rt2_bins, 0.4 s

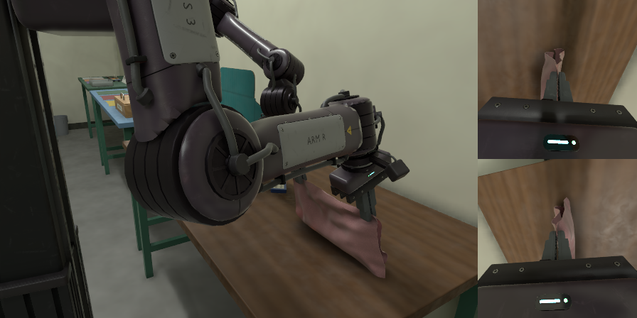R 484 -100 135, 36 6 -93, -92 -12 -36, 3. L 452 104 136, 35 5 -93, 92 14 36, 2. Base. Camera 51 -548 446, 32 89 -33, 94 -34 0

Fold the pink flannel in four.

0 113 126 114 129 118 128 244 113 126 114 130 116 128 255 128 128 128
